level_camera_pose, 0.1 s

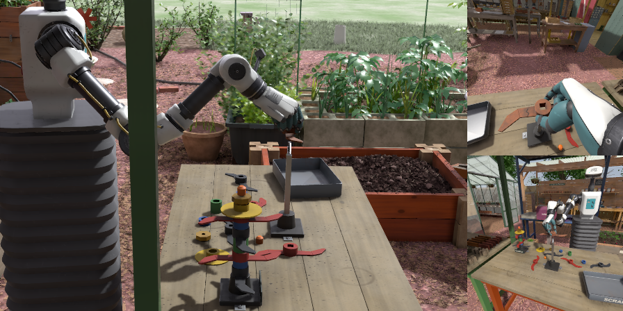R 152 496 1761, 24 87 44, 87 0 -49, 18, tips 16 24 124, 15 69 125, 7 45 63, -10 43 56, -22 41 51. Base. Camera 788, 0 31 95, 100 -1 0
R538624690524587544587500451018t500500500i500500500m500500500r500500500l500500500 B500500500

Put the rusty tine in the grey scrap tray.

R538624690524587544587500451003t503539484i507462481m500499500r500500499l501499501
